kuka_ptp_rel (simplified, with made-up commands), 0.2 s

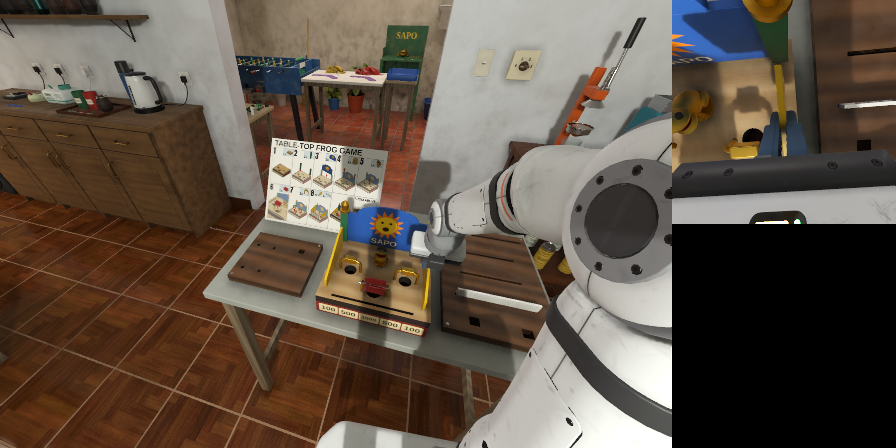R joints -2 4 129 -7 28 14, 497 3 96, 34 -4 -94, -12 -99 0, 5. Torso joints 365. Base. Camera 8 164 603, 76 12 -63, 16 -99 0

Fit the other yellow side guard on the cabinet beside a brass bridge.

PTP_REL {A1 0.13, A2 -0.12, A3 -0.17, A4 0.14, A5 0.46, A6 -0.28}
GRIP(18.8)
